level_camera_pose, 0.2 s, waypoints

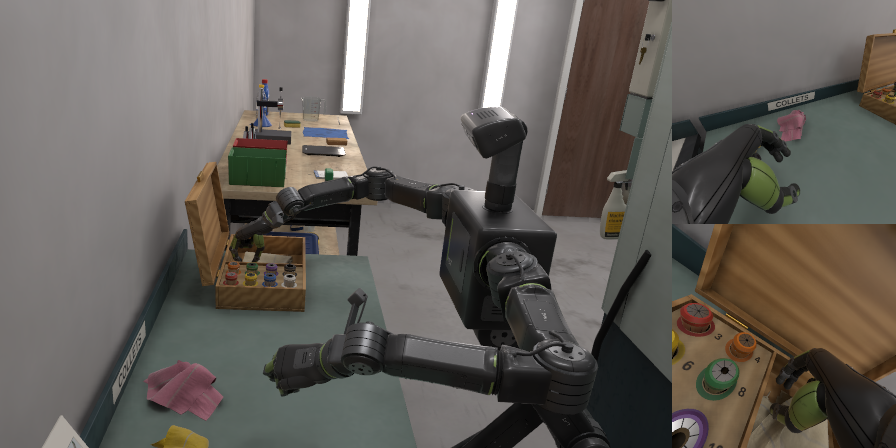R -213 735 1625, -7 100 0, -100 -7 5, 27, tips 15 26 125, 24 67 125, 7 68 125, -10 41 63, -22 39 57. L -28 647 936, -1 82 57, 100 6 -6, 39, tips 15 -20 124, 23 -74 125, 6 -74 125, -10 -40 66, -21 -39 60. Base. Camera 792, 2 35 94, 100 -7 0
R447684656493600500400493505027t500500500i500500500m500500500r500500500l500500500 L493662484499582557600506494039t500500500i500500500m500500500r500500500l500500500 B500500500

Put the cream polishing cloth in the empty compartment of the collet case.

R446683656493600500400493505025t500501500i500500501m500498500r500500502l501500502 L493662484499582557600506494040r500500499
